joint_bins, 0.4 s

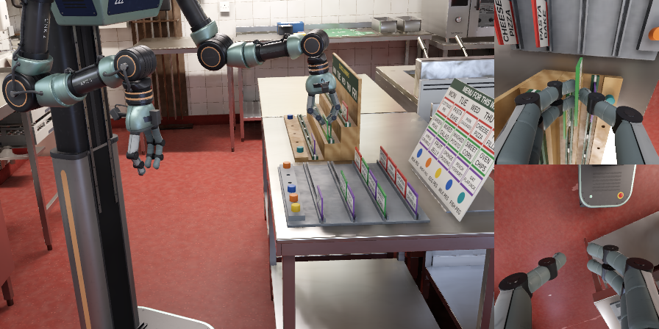R joints -24 2 133 2 -109 -89, 277 -241 169, 0 0 -100, -2 100 0, 26, tips 0 -22 146, 12 21 147, -12 21 147. L joints 17 12 84 7 -94 23, 535 333 142, 12 8 -99, -90 -41 -14, 0, tips 0 10 145, 12 -7 146, -12 -6 146. Torso joints 945. Base. Camera 976 -1212 594, -39 85 -35, 91 40 -4

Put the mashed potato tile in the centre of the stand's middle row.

128 128 128 128 128 128 52 128 128 128 128 128 128 128 128 128 100 179 150 176 132 133 0 128 128 128 128 128 128 128 128 128 128 128 128 128
